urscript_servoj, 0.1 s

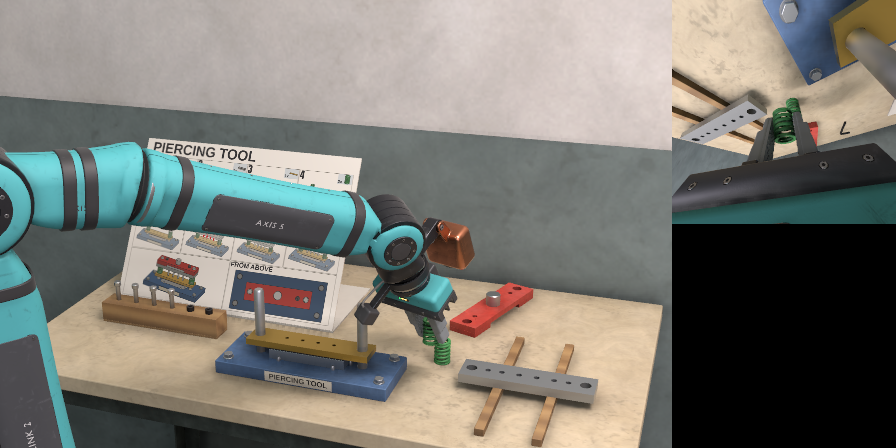R joints 39 -11 120 17 44 -33, 529 -327 80, 48 -14 -86, 27 96 0, 25. Camera -814 -769 776, 86 38 -35, 40 -92 -1
servoj([0.6889, -0.1880, 2.0997, 0.2980, 0.7616, -0.5801])
rq_move(196)

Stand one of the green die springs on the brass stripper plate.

servoj([0.6090, -0.2415, 2.0508, 0.2151, 0.8358, -0.4250])
rq_move(255)
